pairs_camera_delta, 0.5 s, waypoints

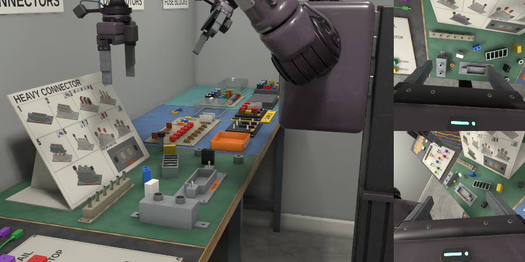R 26 -271 1395, -37 76 -54, -43 37 82, 110. L -179 -130 1089, 0 97 26, 29 -25 92, 110. Base. Camera 464, 0 -97 -26

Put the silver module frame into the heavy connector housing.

R: position x=-55 y=+128 z=-51 rotation rx=+19.7 ry=-18.9 rz=-10.6 | L: position x=+0 y=+0 z=+0 | base forward=+0 left=+0 turn_left=+0.0
